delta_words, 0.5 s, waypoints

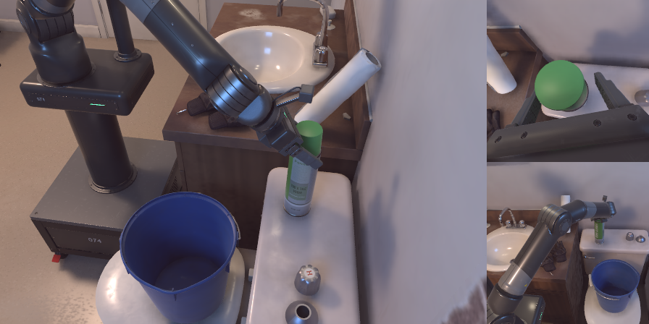R 136 529 590, 68 72 15, 20 1 -98, 88. Camera 1023, 0 70 72, 100 0 0

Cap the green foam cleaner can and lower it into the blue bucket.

R right 1 down 15 away 1 tipnear 6 cw 2 tipleft 31
